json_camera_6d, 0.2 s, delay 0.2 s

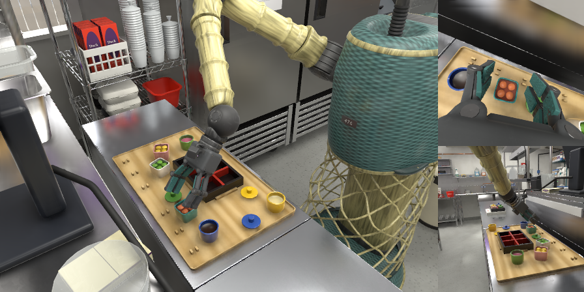R -100 134 945, -49 87 7, -65 -41 63, 71. Base. Camera 739, -4 -82 -57
{"arm": {"position": [-0.100, 0.134, 0.945], "rotation": [-0.580, -0.264, -0.771, -0.653, -0.414, 0.633], "gripper": 0.071}, "base": [0.000, 0.000, 0.000]}

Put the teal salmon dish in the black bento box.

{"arm": {"position": [-0.101, 0.155, 0.960], "rotation": [-0.579, -0.265, -0.771, -0.654, -0.414, 0.633], "gripper": 0.067}, "base": [0.000, 0.000, 0.000]}
